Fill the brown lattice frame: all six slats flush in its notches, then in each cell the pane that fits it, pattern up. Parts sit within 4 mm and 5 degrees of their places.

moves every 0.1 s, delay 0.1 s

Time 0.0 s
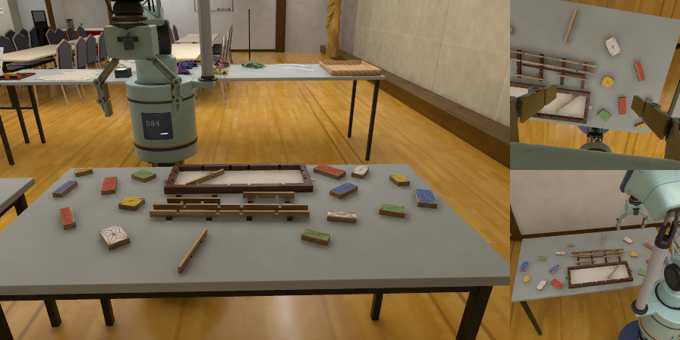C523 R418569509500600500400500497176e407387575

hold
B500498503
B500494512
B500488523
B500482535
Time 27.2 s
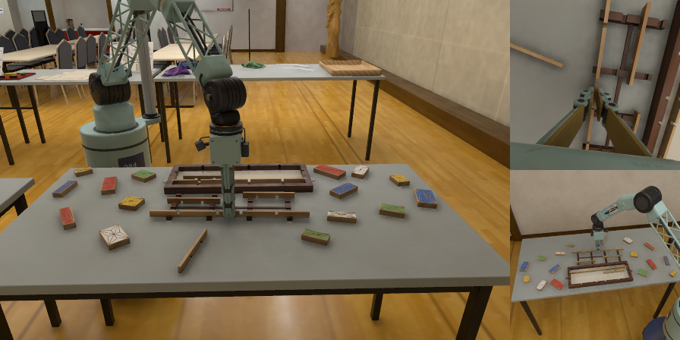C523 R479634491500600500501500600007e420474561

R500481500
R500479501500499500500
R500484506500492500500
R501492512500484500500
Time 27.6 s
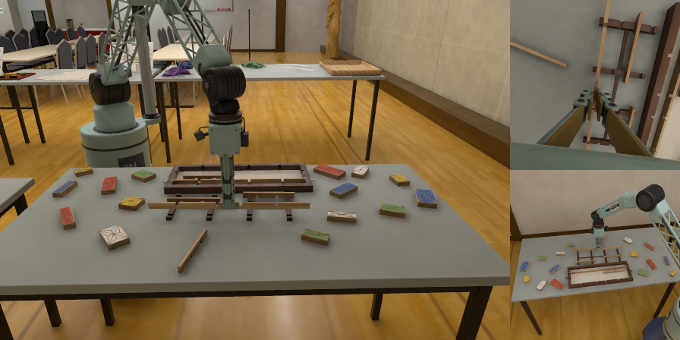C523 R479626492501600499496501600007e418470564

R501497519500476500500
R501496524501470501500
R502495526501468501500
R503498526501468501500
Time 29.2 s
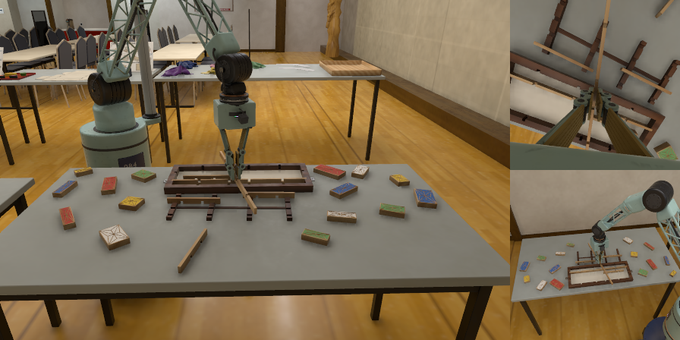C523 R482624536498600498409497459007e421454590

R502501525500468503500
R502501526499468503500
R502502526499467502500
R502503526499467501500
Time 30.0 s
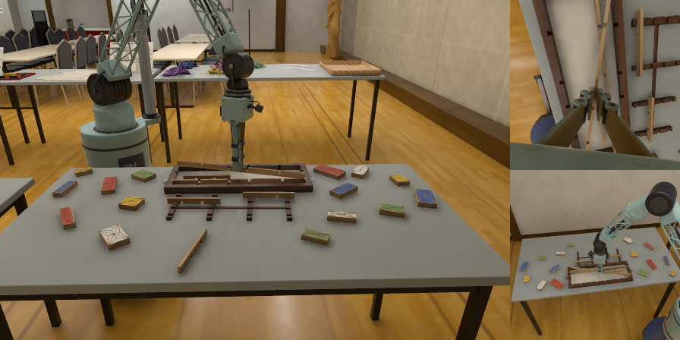C523 R483627557498599489479489403007e424449604

R501504513500483500500
R500503508501490500500
R501501504
hold
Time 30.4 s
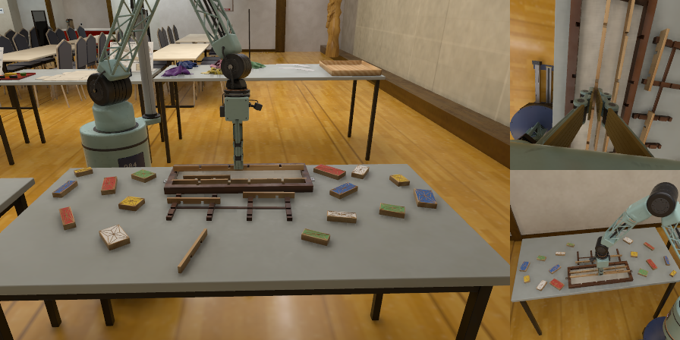C523 R484628563500599488502488401007e424448607

R500500500500500500500
hold
hold
hold
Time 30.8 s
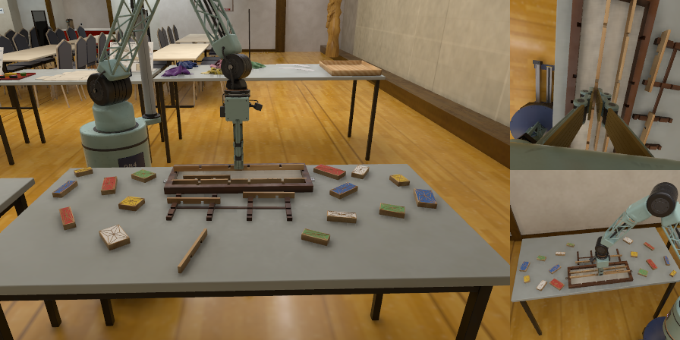C523 R484628563500599488502488401007e424448607

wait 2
R500501500
R500504500
R500505500
R501504500
R503503501
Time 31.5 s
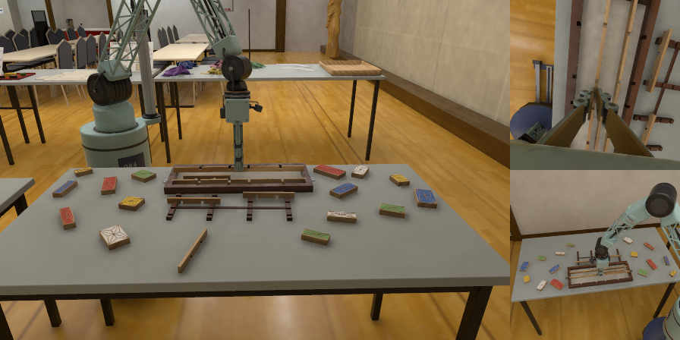C523 R484629563500599488502488401007e425449607

R503503502
R500500500
hold
hold
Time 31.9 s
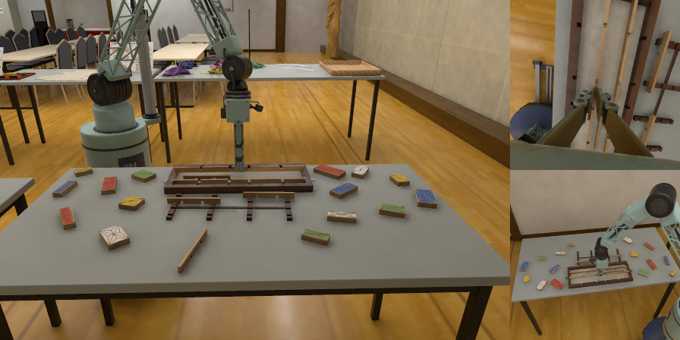C523 R484629563500599488502488401007e425449607

hold
hold
R500499500
R500494500
R500490500501500500500
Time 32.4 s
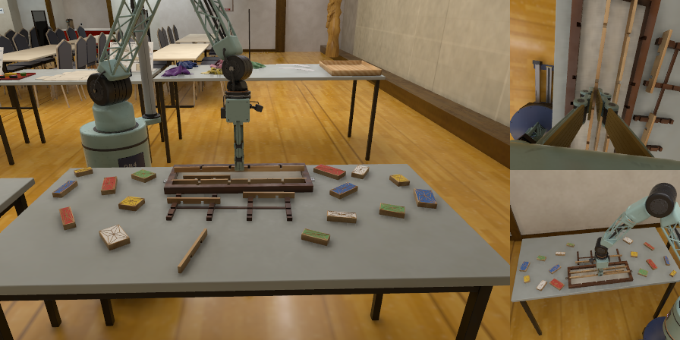C523 R484629563500599488502488401007e425449607

R500493500507500501500
R501500499514500501500
R501503498519500500500
R501501499515500499500
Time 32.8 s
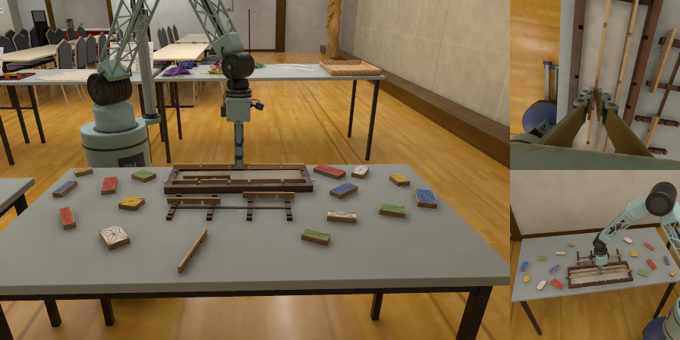C523 R484627563499600505502505400007e424451600

hold
hold
R500501500
hold
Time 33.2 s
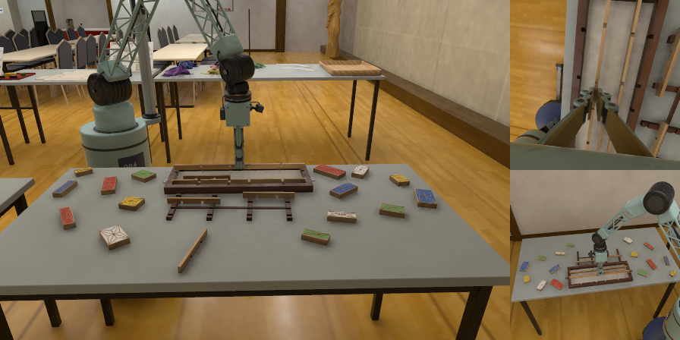C523 R484627562500599511502511401007e423452597

hold
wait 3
R500502500501499500500
R500505500
R500506500
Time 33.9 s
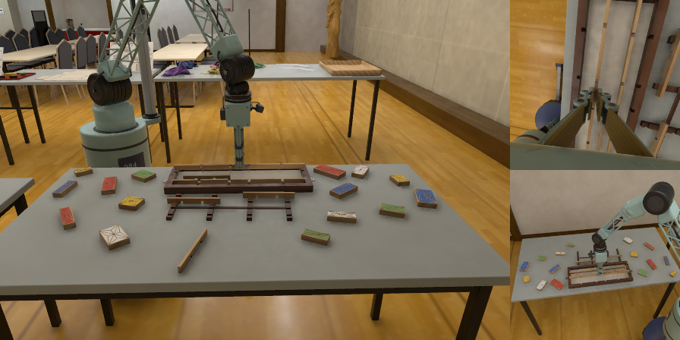C523 R484628562500599511503511401007e424453596

R499505500
R497503500
R496502500
R498502498
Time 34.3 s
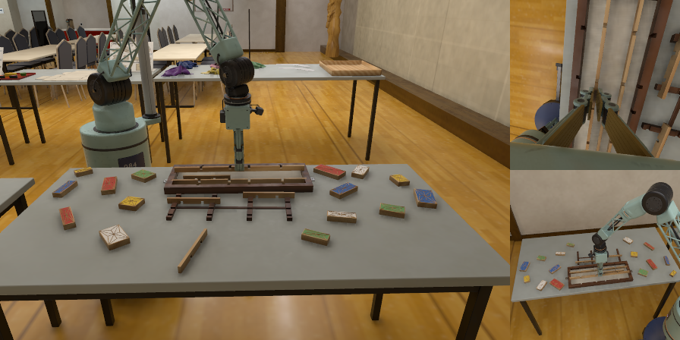C523 R484630562500599511503511401007e424453596

R498502496
R499503496498500500500
R499504499495499500500
R499505501493500500500
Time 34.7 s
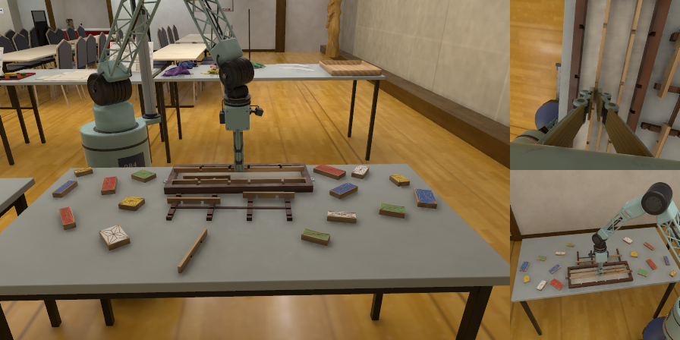C523 R484630562500599510503510401007e425453597

R499505501494500499500
R500505501496500499500
R500505501498500500500
R500506501
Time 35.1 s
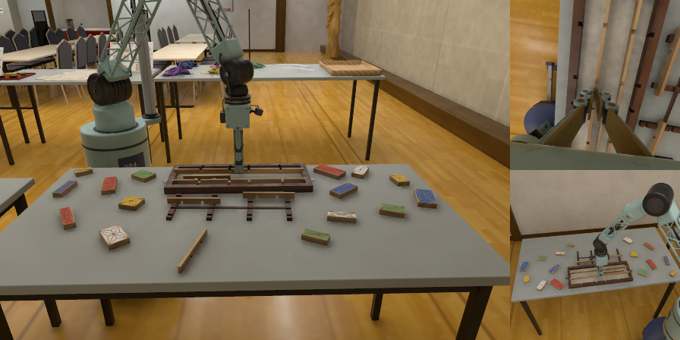C523 R484632562500600501503501400007e425452600

R500506501500500500500
R499507500
R499503500
R500502500
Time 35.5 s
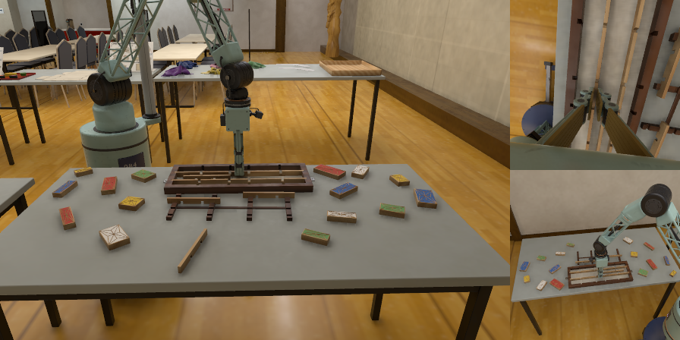C523 R484634563500600500503500400007e427453600

hold
hold
R500500500
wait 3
R500500500500500500510
hold
hold
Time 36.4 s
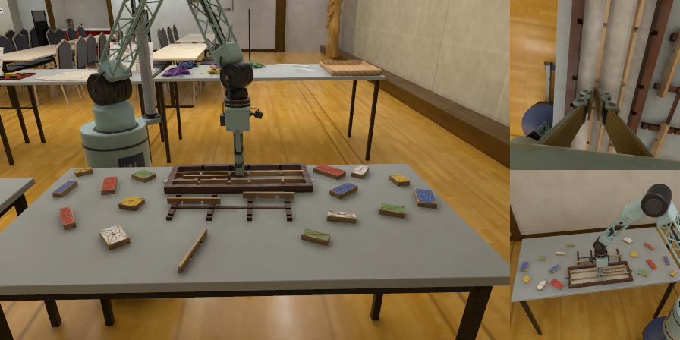C523 R484634563500600500503500400017e427453600

hold
hold
R500497500
R500493500
R500487500
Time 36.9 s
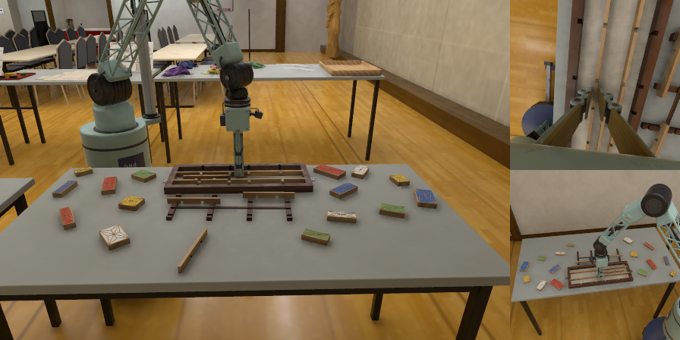C523 R484634563500600500503500400017e426452600

R499483500500500500503
R491485498
R482490494
R471495491
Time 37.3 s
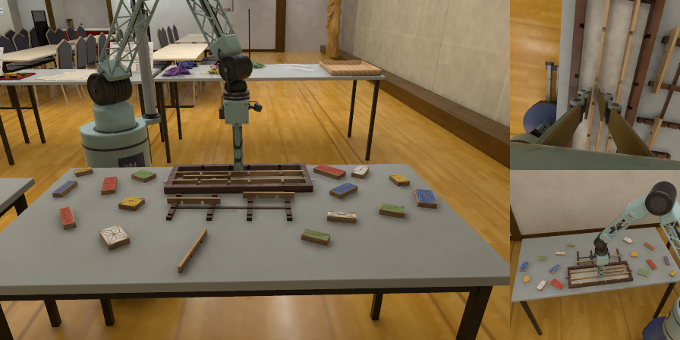C523 R482628562500600500503500400017e422449602

R464497490
R461498489500500501500
R462500490
R466503490
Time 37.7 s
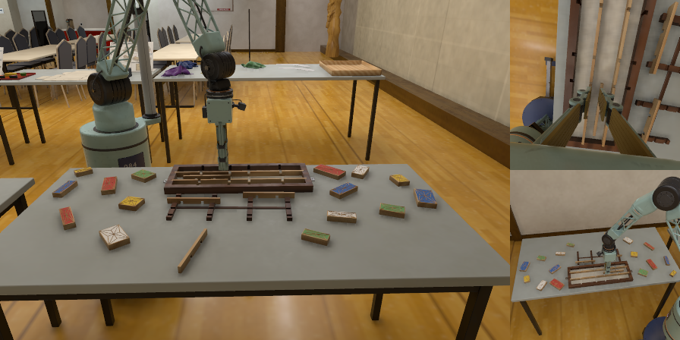C523 R466626557501600500503500400020e411444599

R471504491
R480505494
R488505497
hold
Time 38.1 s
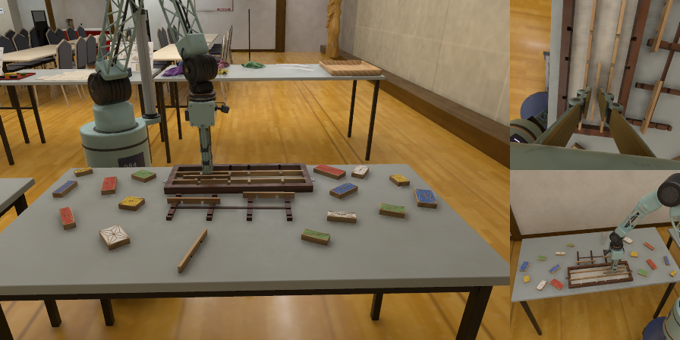C523 R455628554501600500503500400020e407443596

R499501499
hold
hold
R500500501
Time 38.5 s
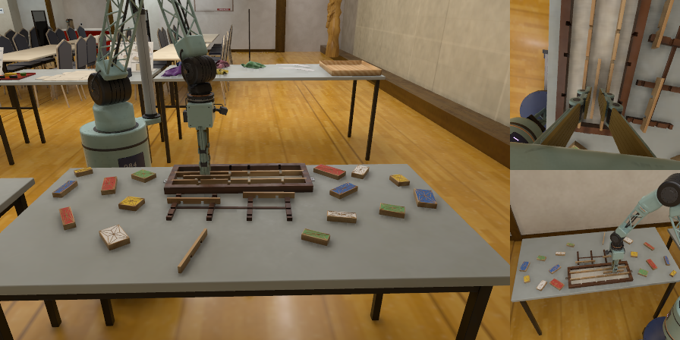C523 R454628554500600500503500400020e408444596

hold
hold
hold
R499505500
R499510500
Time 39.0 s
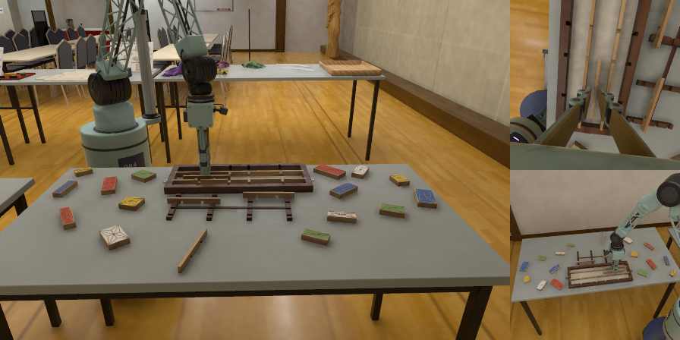C523 R454629554500600500503500400020e408444595

R499513499
R500511499
R500508500
R500505501
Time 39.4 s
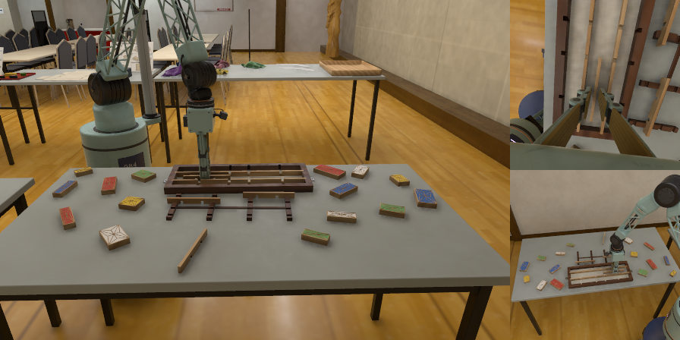C523 R454634554500600500503500400020e411447593

R500502500
hold
R500501500500500500480
hold
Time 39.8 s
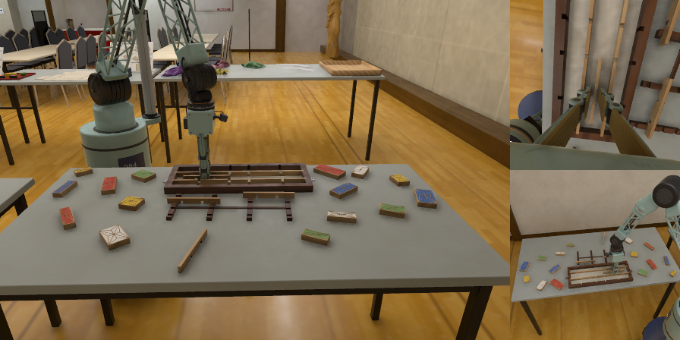C523 R454634554500600500503500400020e411447592

R500500500
hold
hold
hold
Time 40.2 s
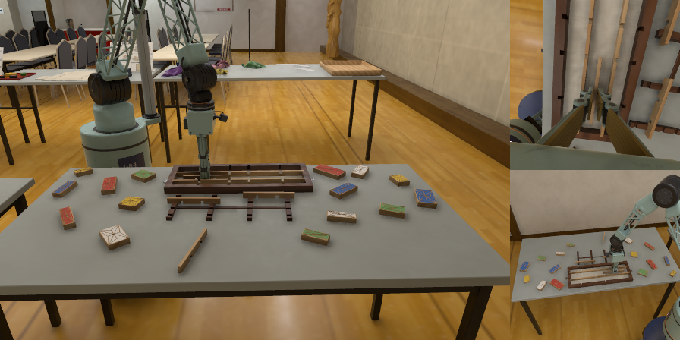C523 R454635554500600500503500400007e411447593

hold
hold
R500495500
R500489500
R500482500
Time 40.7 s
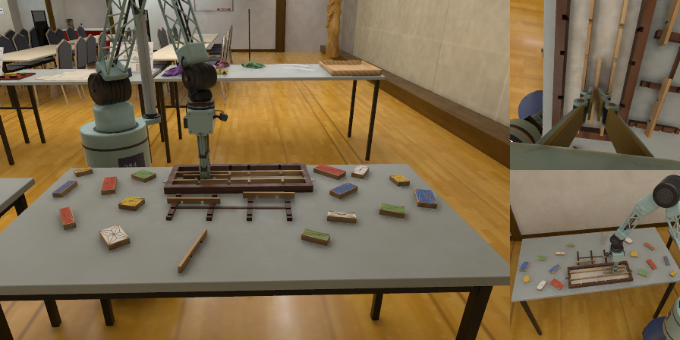C523 R454632554500600500503500400007e410446594

R500480500500499500500
R499486500500493500500
R498495500500485500500
R498501500500477500500
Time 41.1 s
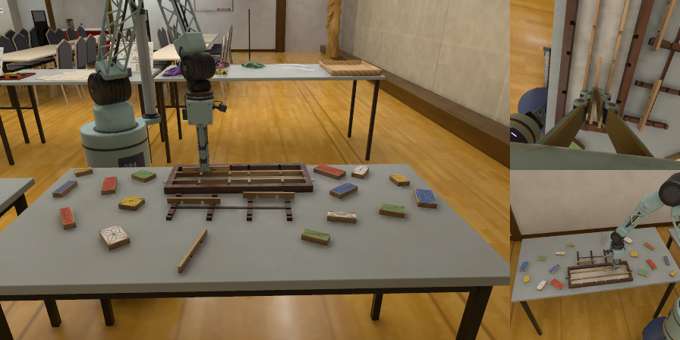C523 R453626554500600500514500401007e406442597

R497501500500472501500
R496501499500470501500
R496501499500469500500
R496501500500469499500
